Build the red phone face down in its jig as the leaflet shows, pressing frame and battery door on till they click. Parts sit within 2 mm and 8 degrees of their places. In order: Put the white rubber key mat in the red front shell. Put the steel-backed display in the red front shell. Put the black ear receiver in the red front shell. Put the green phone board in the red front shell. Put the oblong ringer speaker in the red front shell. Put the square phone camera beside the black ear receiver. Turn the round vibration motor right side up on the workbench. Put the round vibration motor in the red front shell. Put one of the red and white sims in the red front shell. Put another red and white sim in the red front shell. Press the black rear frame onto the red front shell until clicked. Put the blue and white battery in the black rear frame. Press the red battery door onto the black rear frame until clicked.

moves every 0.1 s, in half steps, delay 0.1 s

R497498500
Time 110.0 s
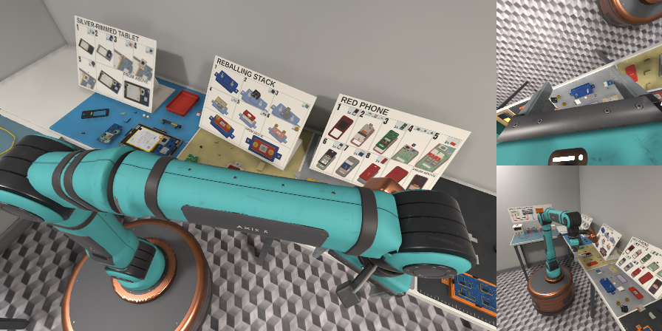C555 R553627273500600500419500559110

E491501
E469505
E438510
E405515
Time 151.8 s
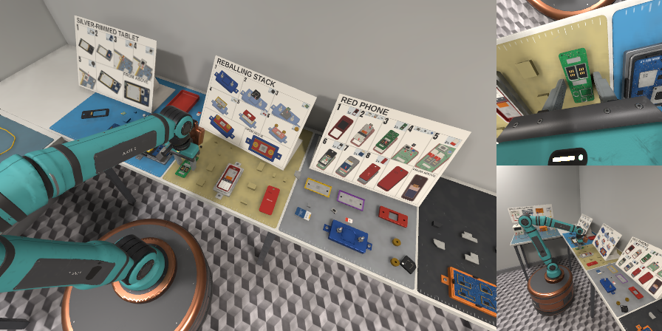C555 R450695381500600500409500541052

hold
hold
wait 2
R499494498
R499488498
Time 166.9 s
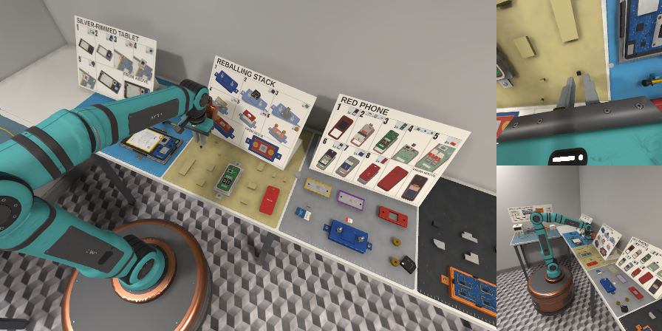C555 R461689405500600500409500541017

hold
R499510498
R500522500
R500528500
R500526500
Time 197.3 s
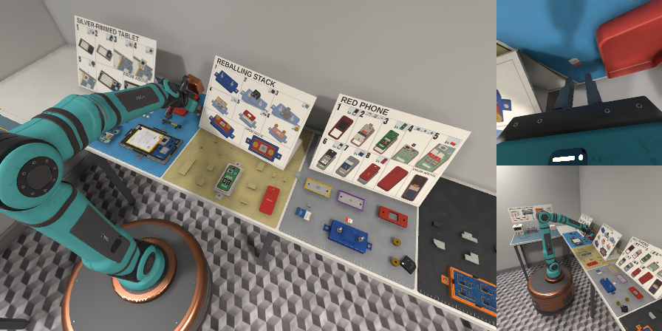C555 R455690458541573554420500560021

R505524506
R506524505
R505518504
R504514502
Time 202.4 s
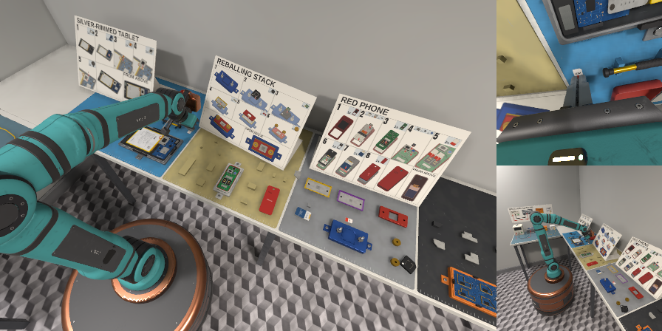C555 R448696430515593534408500539002

R501482502500500500520
R499480498
R498482496
hold
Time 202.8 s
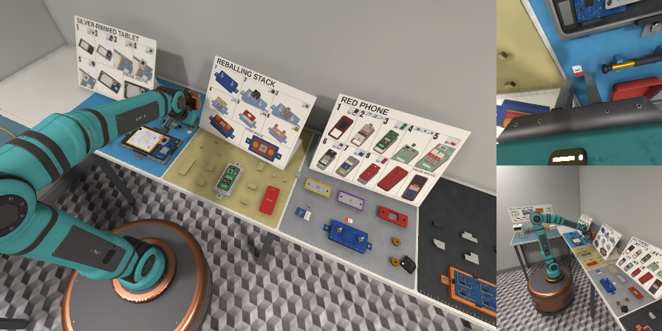C555 R448694430515593534408500539022

R498494496
hold
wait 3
R498484496
R498474494500498500500
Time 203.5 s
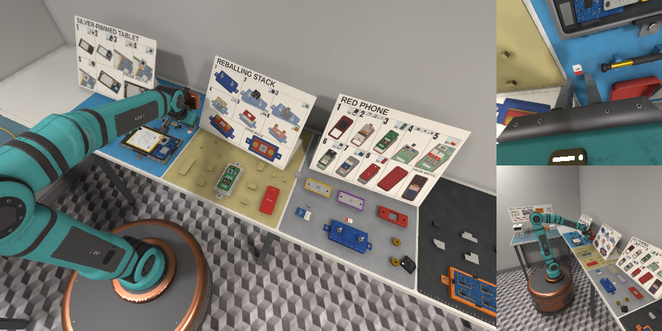C555 R448694430515593534408500539022

R496470495498488501500
R492476497496474502510
R489482500493456503500
R487486500488440502500
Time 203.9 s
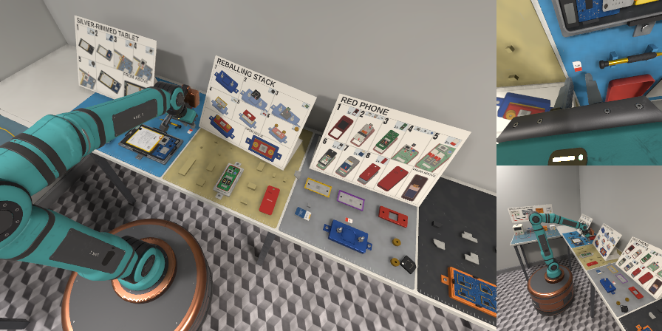C555 R447690429513593534406500534033

R487488500484426503500
R485490499482416500500
R484490500482410498500
R484494498480408498500
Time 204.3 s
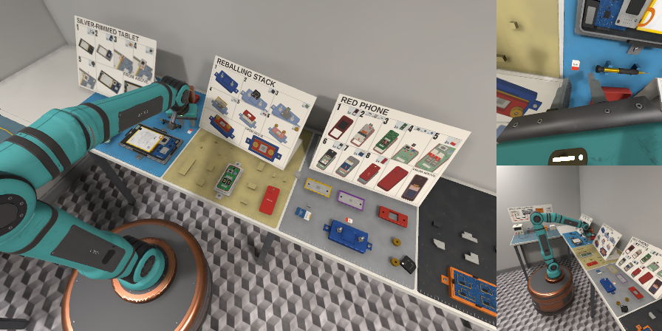C555 R445688430500596529400501499032

R486500498480406495500
R488504497481406493500
R490508498482406490500
R492508498484410488500
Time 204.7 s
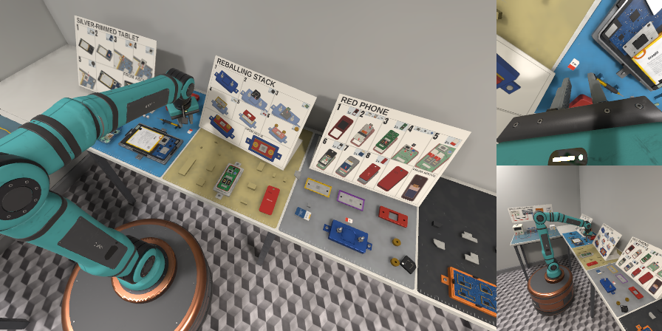C555 R443688430492598516413501450032

R494510498487420487500
R496508499491432489500
R496508498494448492500
R496506498496464493500
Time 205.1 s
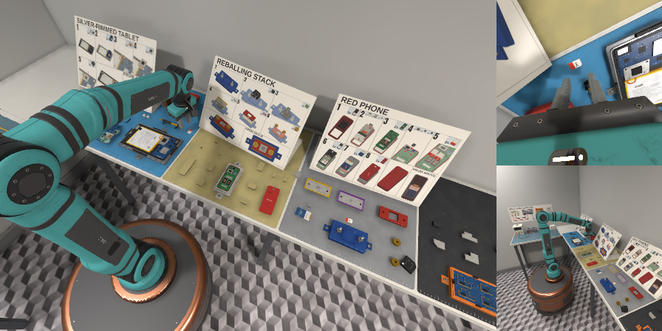C555 R442690429493600505445501417032

R499506498
R499502498499490498500
hold
hold
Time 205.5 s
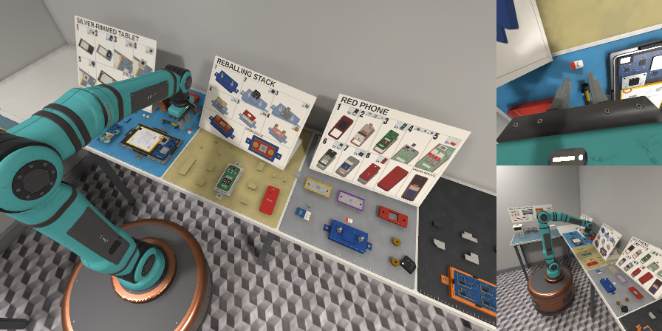C555 R442691429495600502458500409032

R499498498
hold
R499500498500500500477
R499508498
R499518498
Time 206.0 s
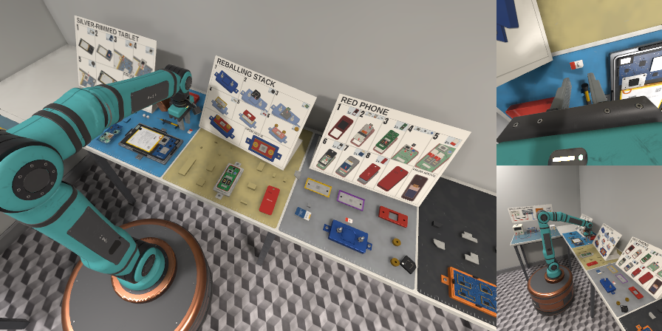C555 R442691429495600502459500409031

R499524498
R499524498
R500520500
R499516498
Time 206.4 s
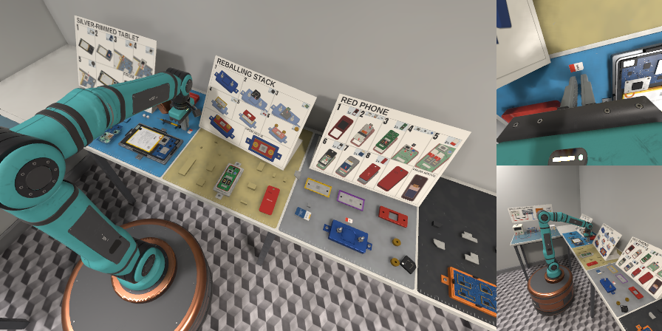C555 R441695429495600502459500409009

R499512498
hold
R503502497
R506500495
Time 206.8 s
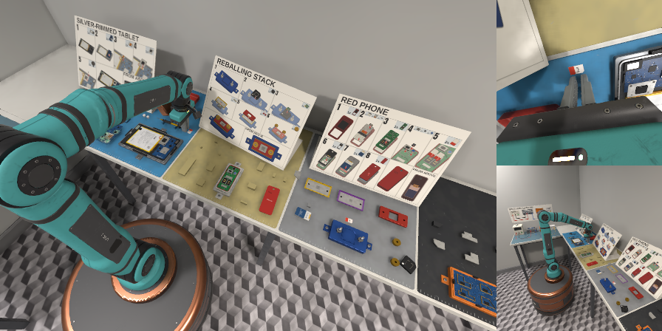C555 R441697430495600502459500409009

R512500492
R517500490
R517500490
R514500492
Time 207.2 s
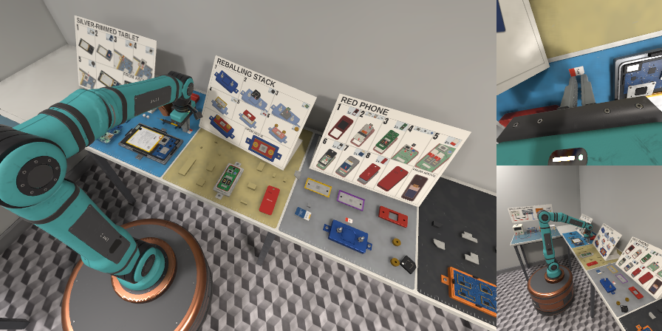C555 R443697429495600502459500409009

R508500494
hold
hold
hold
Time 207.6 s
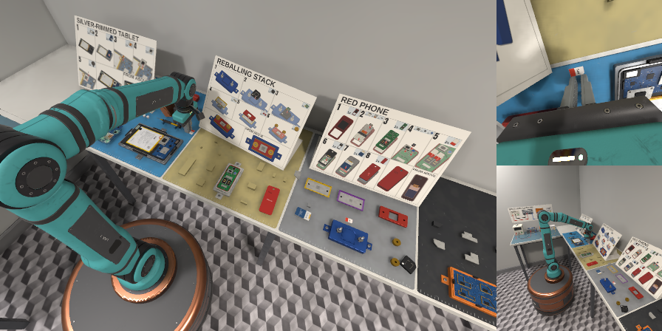C555 R445697428495600502459500409009

hold
R501500497
R505500496
R508500494
R510500493
R511500495
R511500495
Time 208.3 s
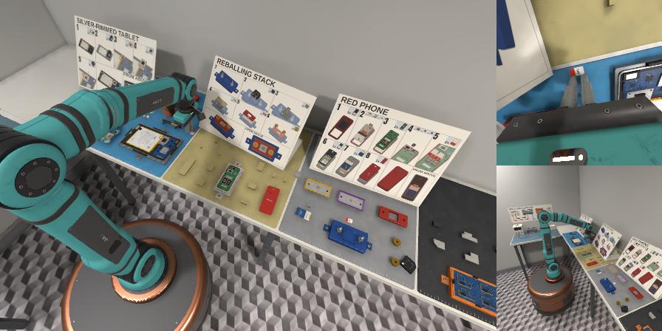C555 R446697428495600502459500409009

R510500493
hold
R505500496
hold
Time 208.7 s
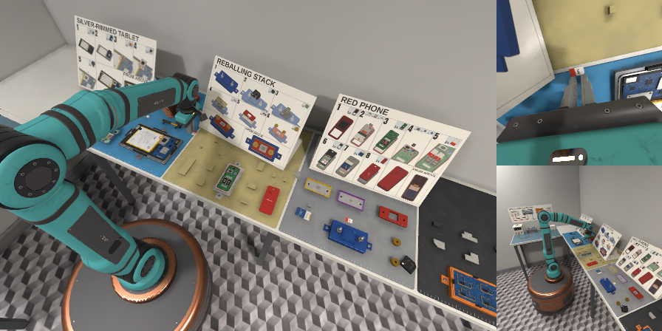C555 R447697427495600502459500409009

R500498500
R497492499501500502500
R496486500503500507500
R499480498507500515523
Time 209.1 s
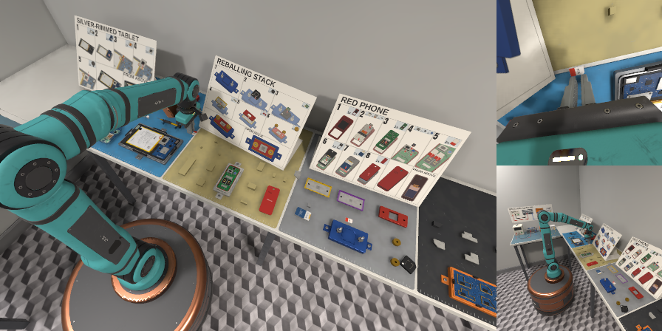C555 R447697427495600502459500409009

R506482495511500526500
R516486491516500535500
R523490488518500540500
R525490487520500539500
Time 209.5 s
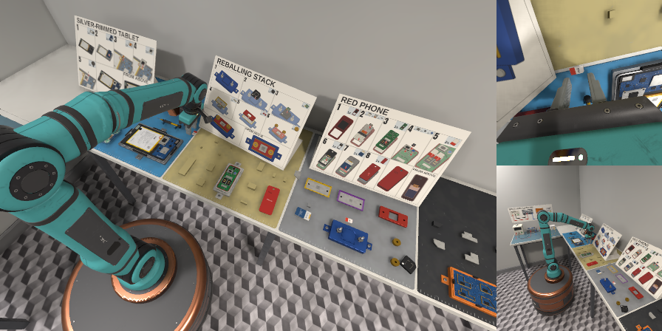C555 R448695426481598508459500409032

R518492492515500528500
R511494495
R504496498503500507500
hold
